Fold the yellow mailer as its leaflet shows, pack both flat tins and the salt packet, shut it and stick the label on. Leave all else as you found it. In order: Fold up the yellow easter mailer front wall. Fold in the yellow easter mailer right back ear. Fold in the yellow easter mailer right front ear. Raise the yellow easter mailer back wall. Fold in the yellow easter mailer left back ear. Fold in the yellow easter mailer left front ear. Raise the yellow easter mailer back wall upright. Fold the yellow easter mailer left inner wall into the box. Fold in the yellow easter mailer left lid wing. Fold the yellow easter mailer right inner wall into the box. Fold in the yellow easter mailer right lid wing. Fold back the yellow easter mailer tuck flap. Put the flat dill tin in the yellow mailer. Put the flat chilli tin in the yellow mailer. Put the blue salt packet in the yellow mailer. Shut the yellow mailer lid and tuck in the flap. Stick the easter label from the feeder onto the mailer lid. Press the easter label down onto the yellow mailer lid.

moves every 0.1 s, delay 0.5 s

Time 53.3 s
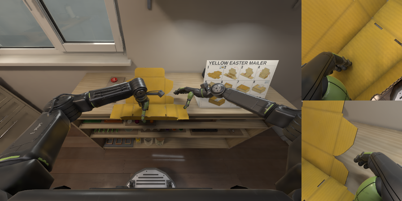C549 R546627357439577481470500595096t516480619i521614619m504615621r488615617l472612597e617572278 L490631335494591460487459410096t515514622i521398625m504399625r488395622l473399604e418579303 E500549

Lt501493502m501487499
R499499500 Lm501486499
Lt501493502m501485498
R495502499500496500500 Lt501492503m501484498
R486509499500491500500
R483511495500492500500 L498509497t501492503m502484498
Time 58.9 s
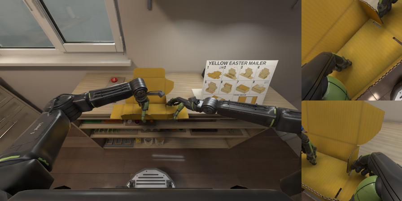C549 R531631340437577490483500599090t515489623i521592625m504595626r488593621l473592608e619567276 L490631335493591460487459410096t515511623i521396625m504394624r488395622l472398603e418579304 E500549

R492499503500508500500t504502498i500498499m500495500r500492500l500492500 Lm502488497
R492499503500508501500t505510497i500487498m500482499r500483500l499486499 Lm503493499
R490498503501506501500t505506499i500490500m500485500r500480500l499483498 Lm503498501
R486498503t505496500i501500500m500494500r500487500l499490499 Lm503501502
R481499503t507481500i501523501m500516501r500517500l500517499 Lm503504503
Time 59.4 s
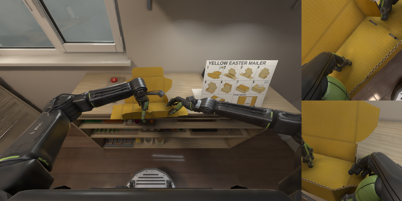C549 R529631342436577493490501600045t511522626i520576626m504586625r487588621l473589609e618572275 L490631335493592461488460409096t515511623i521396625m503385623r488395622l472398603e418579304 E500549

R479500502t509475500i501525501r500524500l498524499 Lm504507504
R485500501500500500500t512480499i500520500m500516500l500520498 Lm504510504
Rt508487499m500509500r500509499 Lm503512505
Rt503498500l501502499 Lm502514505
Rt501504501r500502500 Lm502515505
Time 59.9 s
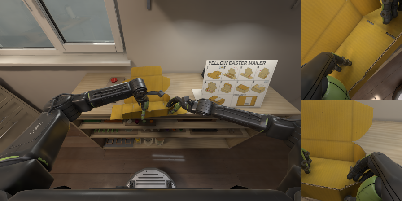C549 R526631344436577500500500600038t506517624i521568625m504571625r487567622l472570609e616577276 L490631336494592462488461409096t515512623i521396625m502380621r488395622l472398603e417579304 E500549

Rt497507501 Lm502517505
Rt497507501 Lm502519505
Rt497506501 L499499499500500500500m502521505
Rt498505501 Lm501519504
Rt499503500 Lm500506500
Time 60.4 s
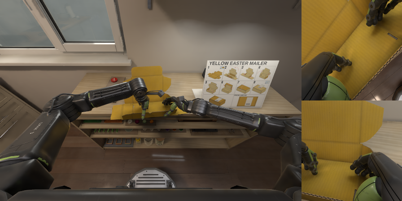C549 R522631343436577500500500600084t519493623i521593625m504592626r487592621l472593608e615579277 L490631336494592462487462408096t515511623i521396625m504384623r488395622l472398603e418579303 E500549

Rt500500499 Lm498494498
Rt500499500 Lm498490498
hold
hold
R497499498 L499504495496501500500m500498499
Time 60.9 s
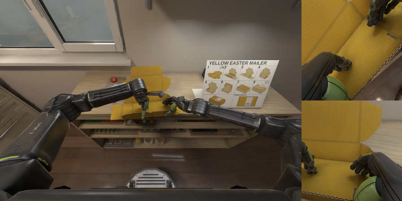C549 R522631343436577500500500600076t515501625i521593625m504592626r487593622l472594607e615579276 L490631336494593464488464408096t515511623i521396625m506403628r488395622l472398603e418579302 E500549

R495498498 L498508491493501500500
R490498498500499500500 L498508492494501500500
R486499499
R487500500500499500500 L498509494m501503502
R490500500500499500500 Lm501503503
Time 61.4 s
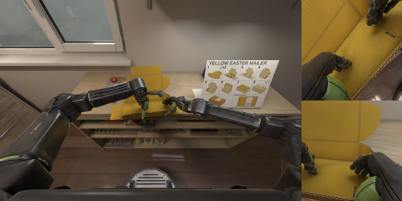C549 R522631343436577500500500600076t515501625i521593625m504592626r487593622l472594607e615579276 L490631335494592462487461409096t515511623i521396625m504395626r488395622l472398603e418579302 E500549

R495499500500499500500
Lm502503503
Rt501501499 Lm502503503
hold
L498509493495500500500m502503503
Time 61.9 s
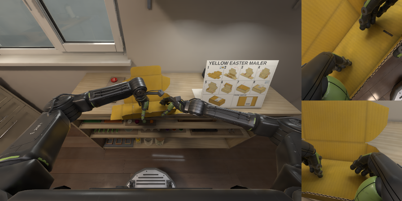C549 R517631343436577499499500600077t515501625i521593625m504592626r487593622l472594607e613581279 L490631335494591459486459410096t515511623i521396625m503393623r488395622l472398603e418579303 E500549

L498509493m502504503
Rt500499501
hold
hold
Rt500501500
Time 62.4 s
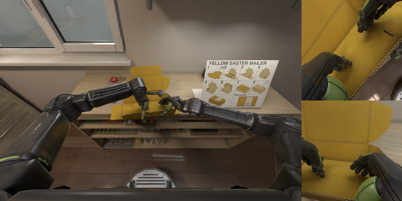C549 R516631343436577499498500600076t515502624i521593625m504592626r487593622l472594607e612581279 L490631335494592460487460409096t515511623i521396625m504394625r488395622l472398603e418579302 E500549

hold
R499498499
R499490499
R499480499 Lm501504502
R499475498
R500474496
R502471491
R503470486e509484495 Lm501505501
R502481488e507488496
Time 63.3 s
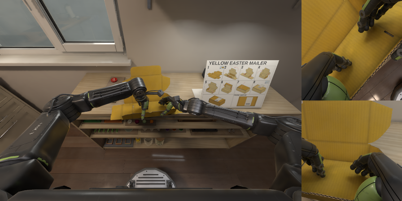C549 R516628343436577499498500600076t515501624i521593625m504592626r487593622l472594607e613579280 L490631335494592461487460409096t515511623i521396625m504394626r488395622l472398603e418579302 E500549

hold
R499499499
hold
hold
hold
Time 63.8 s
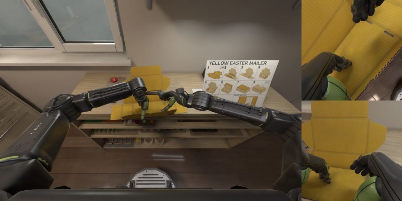C549 R517614339436577499498500600076t515501624i521593625m504592626r487593622l472594607e616572278 L490631335494592460487460409096t515511623i521396625m504394625r488395622l472398603e418579302 E500549

Lm502505503
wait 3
R512497505502496494500t500506500i500494500m500495499r500494500l501491502
R525495511504492487500t500503500i500499500m500500499l501495502
R531493514506491484500t500512500i500494500m500497499r500494500l500496501 Lm501506502
R530493514506491485500t500505500i500495500m500495500r500495500l500496500
R529494514505491485500t500505500i500496500m500495500r500495500
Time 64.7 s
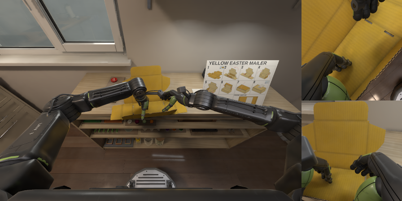C549 R517613338436577499498500600076t515501624i521593625m504592626r487593622l472594607e616572278 L490631335494592460487460409096t515511623i521396625m504394625r488395622l472398603e418579302 E500549

R528495514504491484500t500502500i500495500m500495501
R521500515501495484500t500504500i500498500m500499500
R514505518498500484500t501515499i500492500m500497500e488489518
R508509519495504483500t500504500i500498500e481492525
R506510520494506483500t500497500e476495528
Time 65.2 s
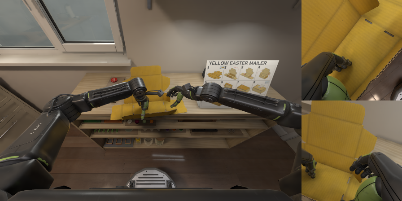C549 R531612345455589498483494598061t515510624i521586625m504587625r487585622l473586609e619563276 L490631335494592460487460409096t515511623i521396625m504394625r488395622l472398603e418579302 E500549

R505511521494506483500i500502500e474495528 Lm501503502
R505511519495506484500e474494526
R503506511497504490500e481498517
Lm500501502
hold
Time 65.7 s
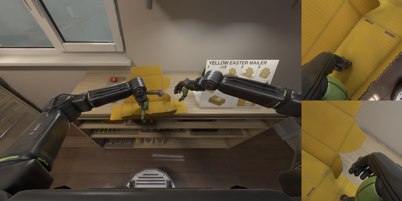C549 R541614353481598494478502598046t516520624i521580626m504583625r487583622l473584609e615558283 L490631335494592460487460409096t515511623i521396625m504396625r488395622l472398603e417579302 E500549

R500502498500500500500
R499499499 Lm500501502
Lm501501502
Lm501500502
R499501500
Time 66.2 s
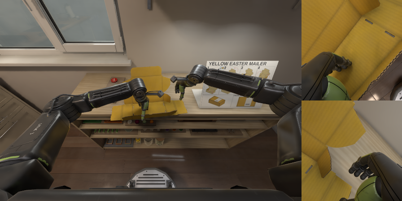C549 R545620360501599487488513598055t515512624i521581626m504582625r487583622l473584609e606558292 L490632335494592460486460410096t515511623i521396625m504396626r488395622l472398603e418580302 E500549

R499513503
R498526506500500499500 L498508494m501499501
R498531506 L498508494
R498527504 L498507494
R499522501
R499517499 Lm500499500
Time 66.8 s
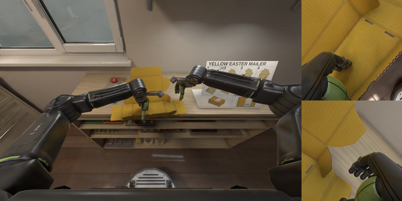C549 R545621361501599487488513598055t515512624i521581626m504582625r487583622l473584609e605559293 L490632335494592460486460409096t515511623i521396625m504396626r488395622l472398603e418580302 E500549

R500510496 L498506494
R500505494
R501502491500502500500 L498505494
R501500489500503500500 L498506493
R501499488500503500500e504498497 L498506492
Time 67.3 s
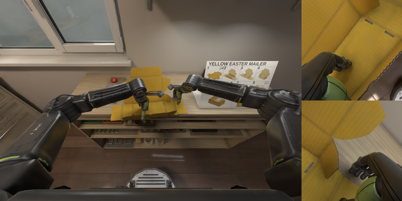C549 R544635363502599487488513598055t515512624i521581626m504582625r487583622l473584609e602566294 L490632334494591460486459410096t515511623i521396625m504395626r488395622l472398603e418580302 E500549

R500500487500503500500e504498497 L498506492
R501500487500503500500e504498497 L498506493
R501500488499503500500 L499506493
R501500488499503500500m499500500 L499505492m500501502
R500500488499503500500 L498505492
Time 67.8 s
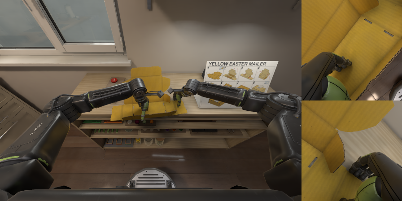C549 R545637359501599487491513599055t515512624i521582626m504582625r487583622l473584609e604566292 L490632334494591459486459410096t515511623i521396625m504393625r488395622l472398603e417580302 E500549

R500500487500504500500 L498506493
R501500488500503500500i500498500 L498506493
R500500492499502500500m500499501
hold
Lm500499500
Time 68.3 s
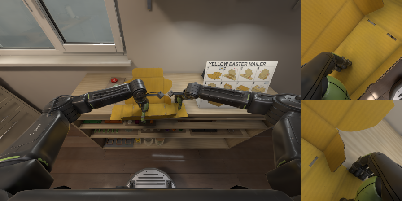C549 R545638354501599487496513599055t515512624i521583625m504582625r487583622l473584609e606566291 L490632332494591459486458410096t515511623i521396625m504395625r488395622l472398603e417580302 E500549

Lm500498500
R499499498500500500500t500494500i500504500m501505500r500506500l500505500
R500491495502500504500t500490500i501510500m501511500r500510500l500507500 L499507496
R501484492504500509500i501511499m501512499 L499508496m500497500
R502485488506500513500i500507500m500507500l500504499 L498510496
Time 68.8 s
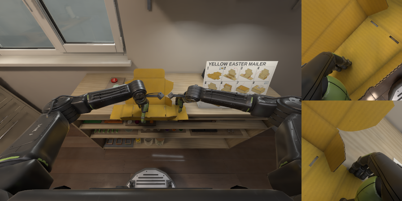C549 R546638350500599487500513599055t515512624i521582626m504582626r487583622l473584609e608566289 L490632331494591459486458410096t515511623i521396625m504396626r488395622l472398603e417580302 E500549

R502490484507500515500i500502500m500501500 L498511496
R502493482508500516500i499499500 Lm500494501
R502495482508500516500
R501496483507500517500 Lm500492501
R500497483506500517500 Lm500491501
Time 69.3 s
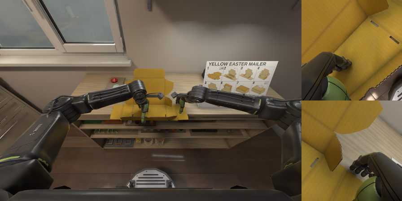C549 R546634347491599491500509600074t515503624i522592625m504593625r487592622l473590609e611566286 L490633332494591459486459410096t515511623i521396625m504397625r488395622l472398603e417580302 E500549

R497500483506500517500 Lm500490501
R495503484505499517500 Lm500489500
R493505485504498517500 Lm500488500
R491505486504499515500
R484506491504503509500 Lm500487500
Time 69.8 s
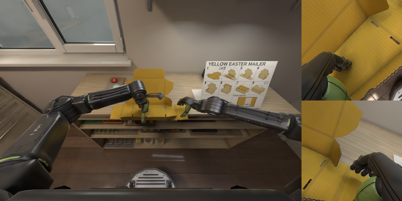C549 R546630338459591506500493600075t515502624i521592625m504592626r487592622l473593608e625569266 L490633332494591460486459410096t515511623i521396625m504399625r488395622l472398603e417581302 E500549

R479505498504507503500 Lm500486499
R485502508503510500500
R496500516501511499500e492513510 Lm501485498
R500500519500511500500e493508512
R499500519500511500500 Lm500484498
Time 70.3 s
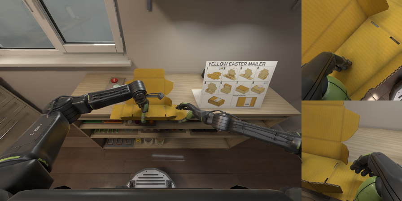C549 R540632331436576513503485599075t515502624i521592625m504592626r487592622l473593608e627576256 L490633332494591460486460410096t515511623i521396625m504398626r488395622l472398603e417581302 E500549

R495499519500509500500
R491498517499507500500 L498511497m500483498
R486498514499505500500
R483498511498504500500 Lm501482497
R480499506498504500500 Lm501481497
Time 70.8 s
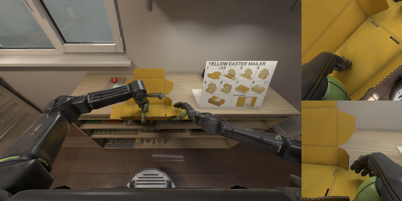C549 R537633339440575527522483596076t515502624i521592625m504592626r487592622l473593608e622584261 L490632332494592460486460410096t515511623i521396625m504398626r488395622l472398603e417580302 E500549

R479499501498503500500t501502500
R478499498497499501500t502502501 Lm501480496
R479499497497495501500
R479500497497490501500 Lm501479496
R480500498497486501500t502500500i501499501
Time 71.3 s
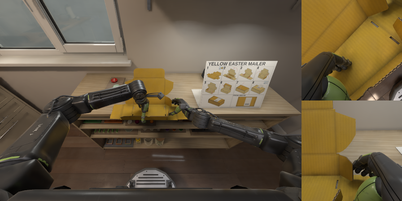C549 R530632346443576531531485594077t514501624i521592625m504592626r487592622l473593608e615590269 L490632333494591460487460410096t515511623i521396625m504398626r488395622l472398603e417580303 E500549

R481499499497483500500t502499500e499485514 Lm501478495
R483499500498483500500e498483515
R489499501499490500500t502498499i501499500 Lm501477495
R496500501499497500500t500501500
Rt500506500i500498500m500498500
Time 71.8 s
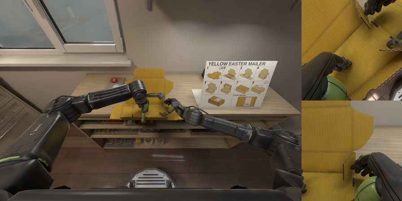C549 R521632344439576522522490597074t514504625i520593625m504592626r487592622l473593608e612591273 L490632332494591460487460410096t515511623i521396625m504397626r488395622l472398603e417580303 E500549

R500500500500500500500t499508500i499496500m500497499 Lm501477495
Rt499504500i499498500
R500500501t500499500m500499500 Lm501477495
Rt500495500i500502500m500501500 Lm500476494
Rt500495500i500503500
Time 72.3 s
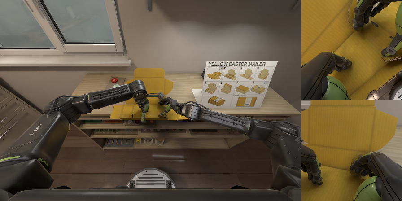C549 R515632343436577508504493600071t516505625i522590626m504592626r487592622l473593608e611586279 L490632332494591460487459410096t515511623i521396625m504397625r488395622l472398603e417581303 E500549

Rt500495500
hold
Rt500497500
Rt500497500i500502500 L498511498
Lm501476494
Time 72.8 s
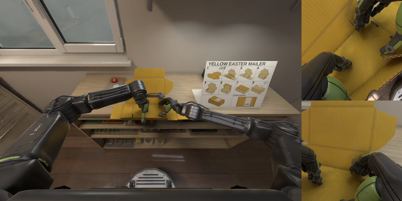C549 R515632343436577508504493600067t515508625i521588626m504590625r487592622l473593608e611586279 L490632332494591460487459410096t515511623i521396625m504396625r488395622l472398603e417581303 E500549

R500499501m500501500
R500490501
R499479500
R499474500t500500499
R500473498t500502500i500499500m500499501
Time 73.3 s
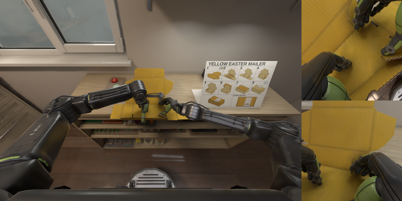C549 R515632343436577508504493600071t515505625i521590626m504591625r487592622l473593608e611586279 L490632332494591460486459410096t515511623i521396625m504396625r488395622l472398603e417581303 E500549

R501470492m500499500
R503469487t500501500e510483496
R502480490t500496500i500502500m500501500e508486497
R501493496e503494499 Lm501476494
hold
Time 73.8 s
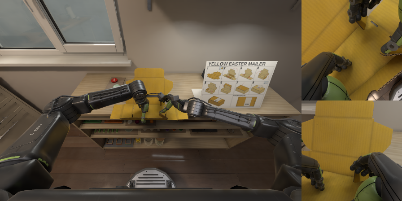C549 R515622343436577508504493600071t515505625i521591626m504591625r487592622l473593608e613581279 L490632332494591460487459410096t515511623i521396625m504396625r488395622l472398603e417581303 E500549

hold
R499500502
hold
R499500502
R499500503
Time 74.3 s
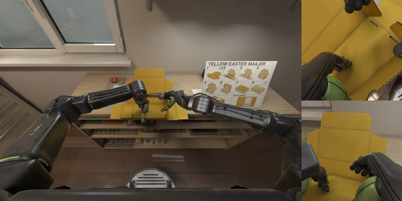C549 R516613339436577508504493600075t515502625i521592626m504592625r487592622l473593608e616576278 L490632332494591460487459410096t515511623i521396625m504396625r488395622l472398603e417581303 E500549

hold
hold
R500500501
hold
Lm500476494
hold
